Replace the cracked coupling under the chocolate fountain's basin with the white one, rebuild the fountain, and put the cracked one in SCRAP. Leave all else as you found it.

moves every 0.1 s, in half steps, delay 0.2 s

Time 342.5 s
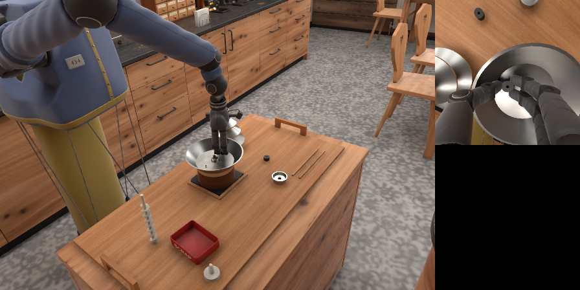C533 R489683519500600500496500400013t500478676i515514678m485513678e423531460

R499496503500398500500e503466535
R499498503500426500500
R501496504500468500500
R501496504500492500500
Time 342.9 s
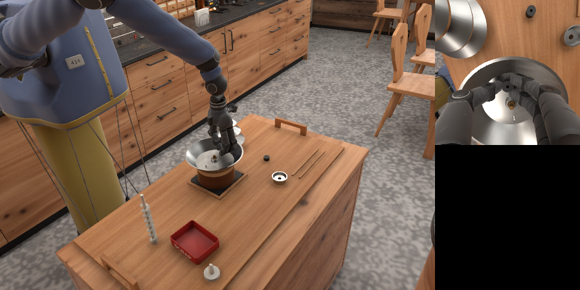C533 R489683519500600499565500424013t500478676i515515678m485514678e424522468

hold
Rt500507498
Rt500503499i500496499m500497499
R499494503t500499500i500501500m500501500
R499494504500528500500t500499500i500502500m500502500e496534463
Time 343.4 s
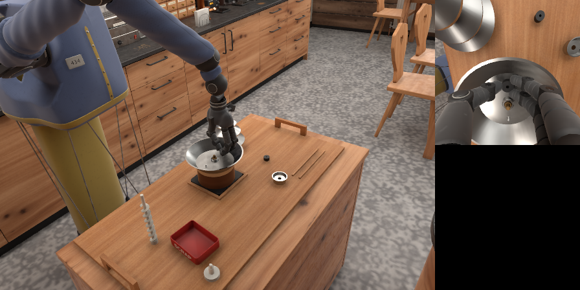C533 R489683519500600500571500430014t500478676i515514678m485514678e424521470

R499492504500570500500t500497500i500503500m500503500e496560442
R498494501502594499500t500496500i500504500m500502500e494554449
R498494501502600499500t500499500i500503500m500501499
R499494504500600500500t500502500i500504500m500503500
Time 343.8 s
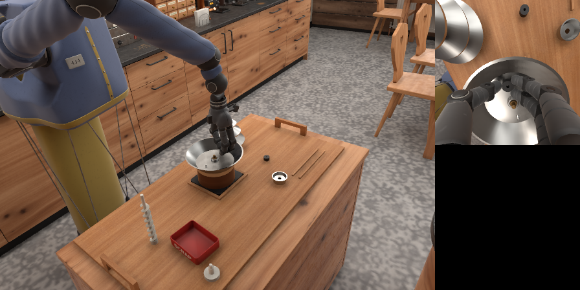C533 R489682519500600500543500410019t500476676i515517678m485518679e423526464

R499496504500600500500t500502500i500504500m500505500
R499498503500598500500m500504500e501538477
R499500503500596500500
R499498503500596500500
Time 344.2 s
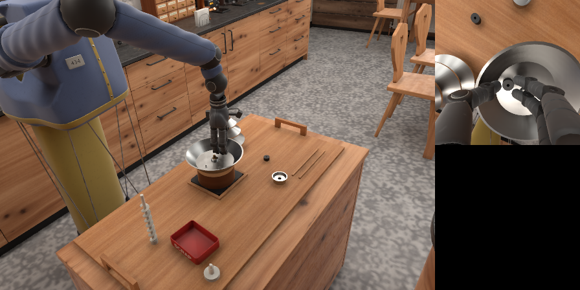C533 R489681519500600500469500405022t500476676i515521678m485521679e422535456

R499498503500596500500
R499498503500596500500e499536484
R499498503500592500500
R499498503500588500500e502524493
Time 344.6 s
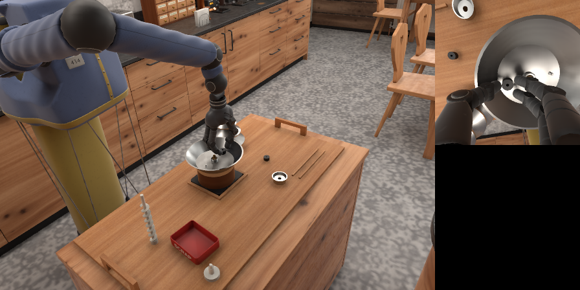C533 R489681519500600500413500451024t500476676i515523678m485522678e421543451

R499498503500588500500e504516499
R501500504499590498500
R499502503500594500500t500505500i500494500m500494500
R499504503500596500500e500538487
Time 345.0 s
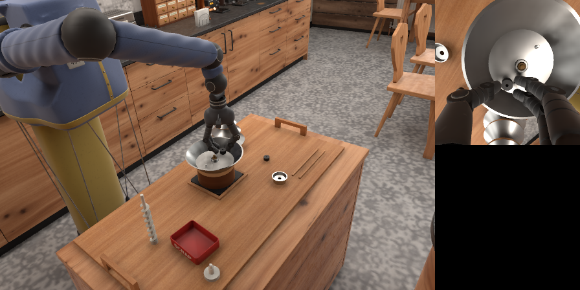C533 R489681519500600500401500517024t500476676i515523678m485522678e421547449

R499504503500592500500t500499500i500494500
R497504503500560500500t500498500i500494500m500494500
Ri500494500m500494500
Ri500494500m500498500
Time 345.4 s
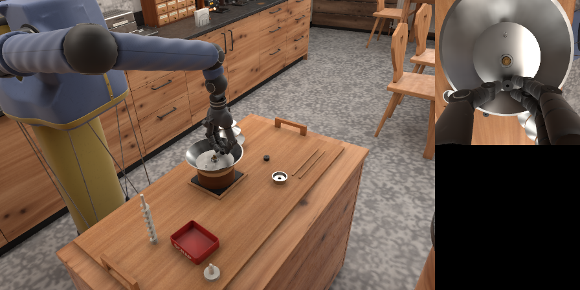C533 R489682519500600500435500576018t500477677i515517678m485517678e421555446

R499500504500496500500t500501499i500498499m500498499
R501500502500464500500t500505498i500497498m500496498
R501498502498424501500t500508498i500496498m500494498e504474511
R501496502498406501500t500508498i500494498
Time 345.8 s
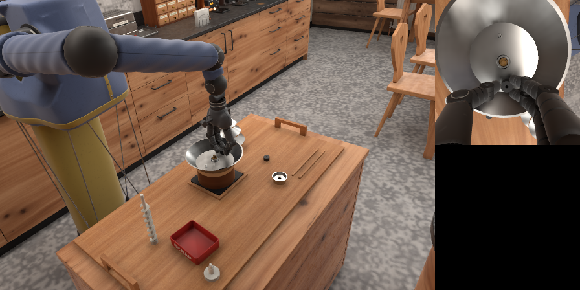C533 R489682519500600500434500575016t500475677i515513679m485514678e420556446

R499496503498404501500t500508498m500494498
R499498503500404500500t500509497i500492497m500493497e503468516
R499496503500404500500
R499496503500404500500
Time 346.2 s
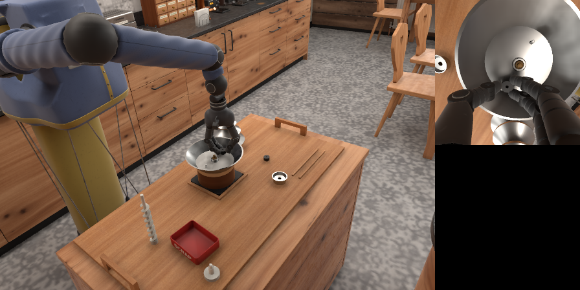C533 R489683519500600499401500515014t500477677i515514678m485513678e421550448

R501498502498402501500m500494498
R501496504498402501500e505468522
R499496504500404500500
R499498503500404500500e503468522
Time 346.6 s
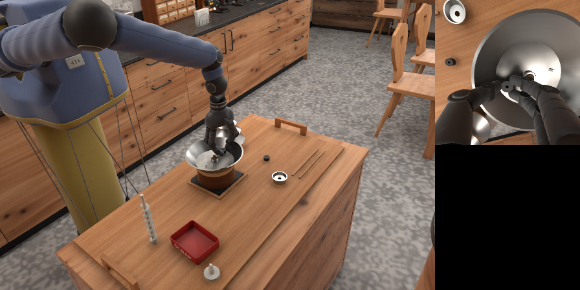C533 R489683519500600499417499444013t500477676i515514678m485513678e422542452

R501496502500402500500
R499496504500400500500
R499496503500400500500e504464530
R499498503498398501500
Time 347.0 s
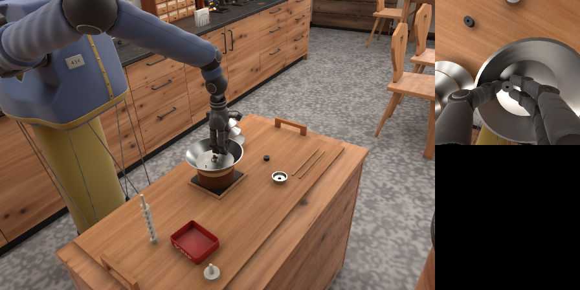C533 R489682519500600500477500403013t500478676i515514678m485513678e423534458

R499496504498398501500
R499496503500400500500
R499496503500426500500
R499494503500468500500
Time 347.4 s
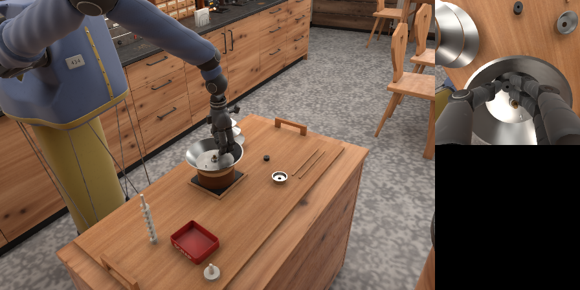C533 R489682519500600499552499415013t500478676i515514678m485513678e424525465

hold
R499496503500500500500t500507498i500493497m500494498
Rt500505498i500494497m500495498
Ri500494498
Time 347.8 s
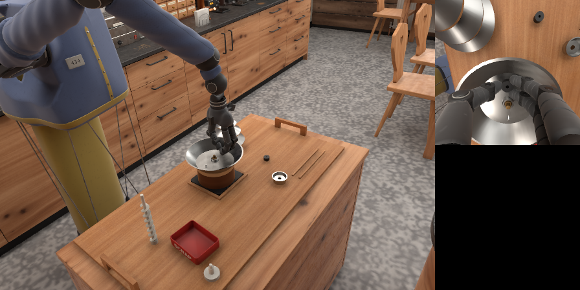C533 R489682519500600500571500430013t500478676i515514678m485513678e423522468

hold
R499490503t500506498m500496498
R499480503
R499466503
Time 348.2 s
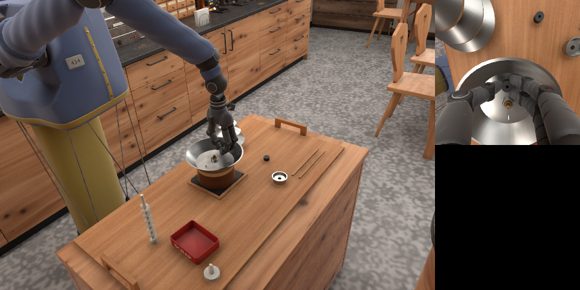C533 R489682519500600500571500430014t500477676i515514678m485513678e423522468

R499454504
R503450501500502500500
R505452496500506500500
R520460477500514500500
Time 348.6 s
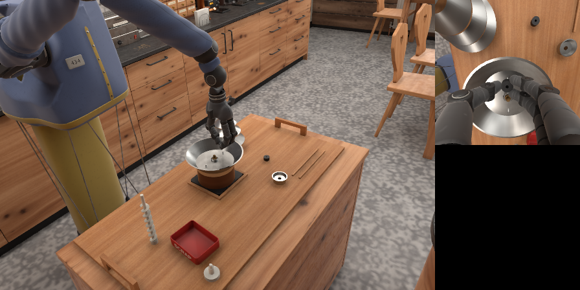C533 R489674519500600500571500429014t500477676i515514678m485513678e421517468

R539468453500526500500e492498490
R555478437500538500500
R563486429500548500500
R563498424500554500500
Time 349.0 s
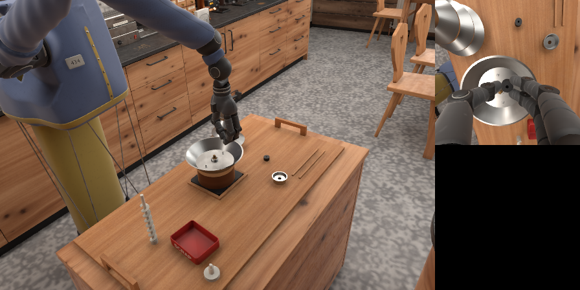C533 R495666511500600500559500419014t500477676i515514678m485513678e417513466

R565506423500558500500t500507497i500493497m500495498
R564518426499560498500t500508497m500494498e520582464
R561526429497562499500t500509497i500492497e523590467
R557540430497562499500e527594478
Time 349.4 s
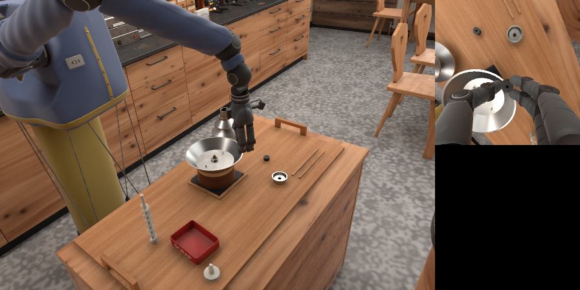C533 R510667494499600500521501402014t500477676i515514678m485513678e419521461

R556552439499560498500e527606480
R547566446499558498500e527608487
R538574456497556499500
R528576470497548497500
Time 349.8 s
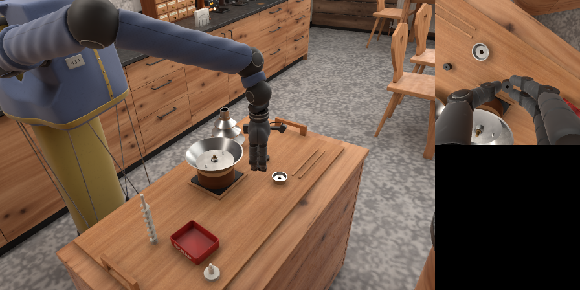C533 R522677479499600501474501403013t500478676i515513678m485513678e424542455

R519574481497540497500
R511566490499532498500
R507556496499524498500
R502544499497516499500t500507498i500493498m500495499
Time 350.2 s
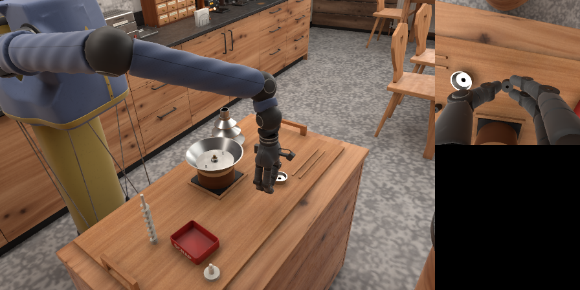C533 R528694472499600500443500418013t500478676i515513678m485513678e428560455

R501536502497510499500t500506499i500494498m500496499
R499528503499506498500
R499520503t500506498
R499510503
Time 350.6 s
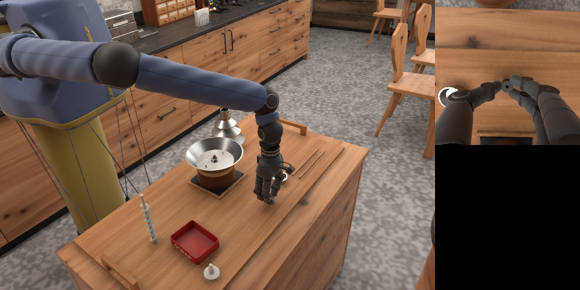C533 R529704471500600500433499425014t500477677i515514678m485513678e430569456

R499502503
hold
hold
hold
R499500503
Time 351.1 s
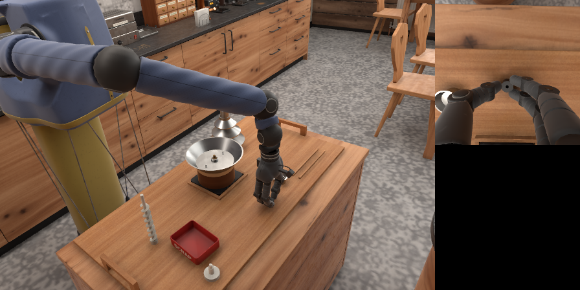C533 R529707471500600500433500426014t500477677i515514678m485514678e430571456

R499502503
R499504503
R499496503t500507497i500493497
hold
R499498503
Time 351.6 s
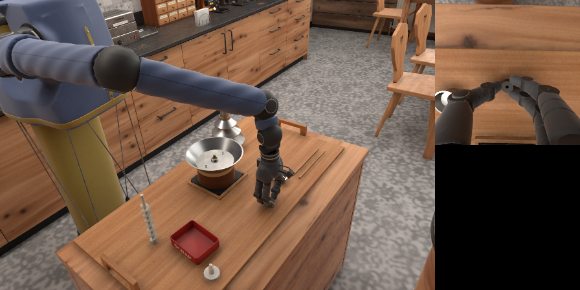C533 R529707471500600500433500426014t500477676i515513678m485513678e430572456

Rt500507498
hold
hold
R499496503t500504499i500496499m500497499
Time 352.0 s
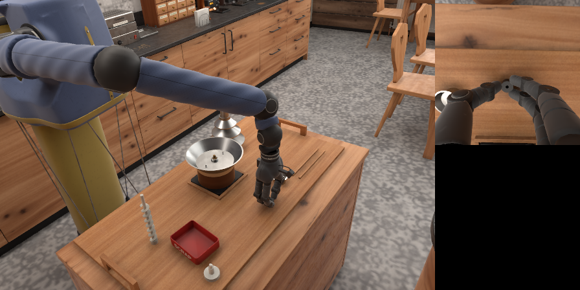C533 R529707471500600500433500426014t500477676i515513678m485513678e430571456

R499494503t500501500i500499500m500499500
Rt500499500i500501500m500501500
Rt500498500i500503500m500503500
Rt500496500i500504500m500504500
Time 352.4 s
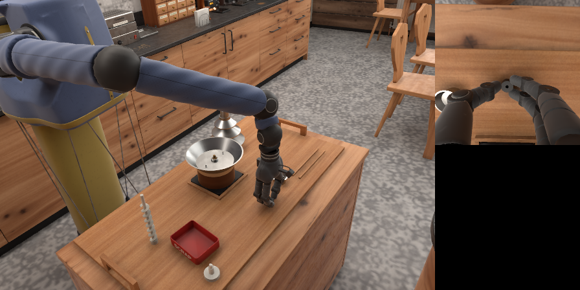C533 R529706471500600500433500426015t500476677i515514679m485514679e430571455

Rt500494500i500509500m500509500
Ri500510500m500511500
Rt500498500m500508500
Rt500502500
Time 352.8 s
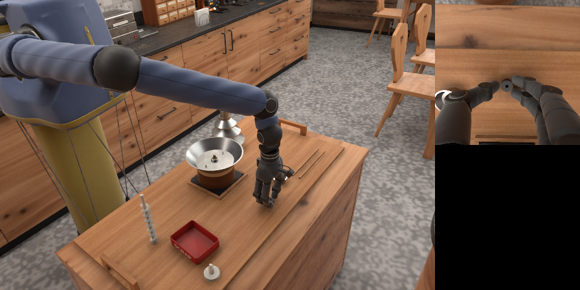C533 R529706471500600500433500426026t500472677i515520679m485519678e430571455

R499488503t500503500
R499466503
R499450503
R499450503
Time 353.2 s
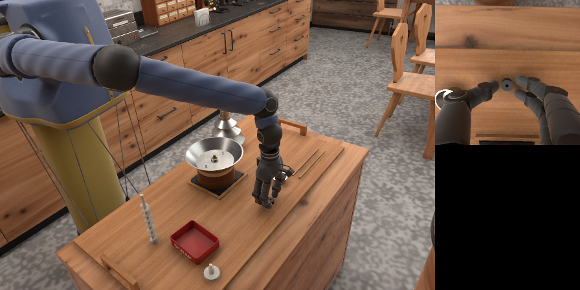C533 R529705471500600500433500426031t500472677i515526679m485526679e430571455

R499462503
R499480504
hold
hold
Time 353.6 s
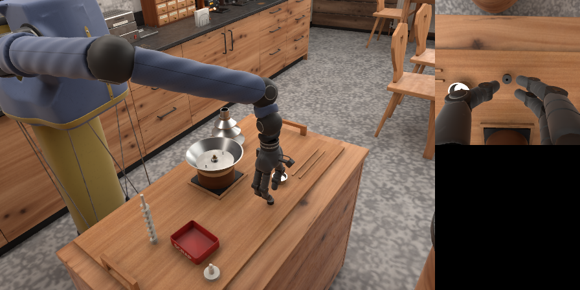C533 R529696471500600500433500426030t500473677i515526679m485526679e429565454

hold
Rt500498501i500501500m500502500
Rt500485505i500514504m500515504
Rt500462506i500537505m500537505
Rt500446501i500549502m500549502
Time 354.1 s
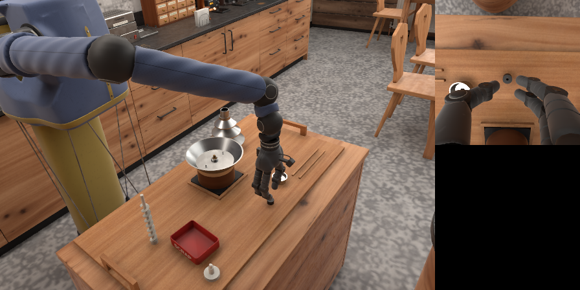C533 R529696471500600500433500426031t500473677i515526679m485526679e429564454

Rt500450496i500547497m500546497
Rt500468494i500534494m500534494
Rt500485495
hold
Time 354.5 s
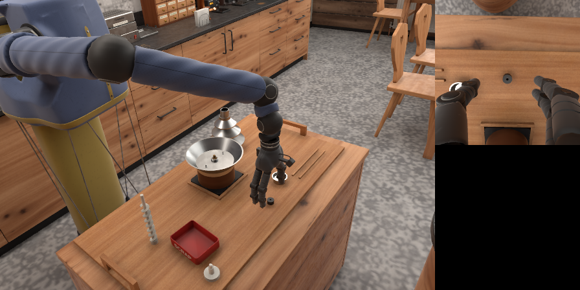C533 R529696471500600500433500426127t500422681i515572683m485572683e429564454

hold
R499472503t500506500i500494500m500494500
R499448503t500512500i500488500m500488500
R499428503t500512500
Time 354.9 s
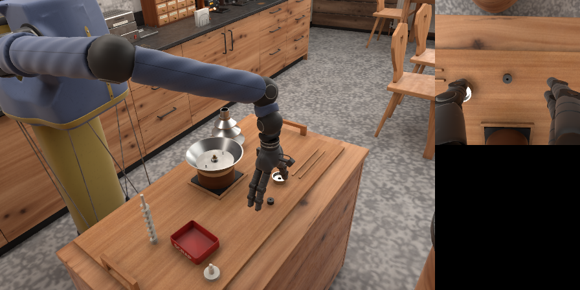C533 R529696471500600500433500426152t500408677i515590678m485590678e429564454

R495420504500502500500t500510499i500490499m500490499
R491418509501512502500t500507499i500490499m500490499
R481428519501526502500t500506500i500489500m500489500
R459442535500542500500t500506500i500489500m500488500
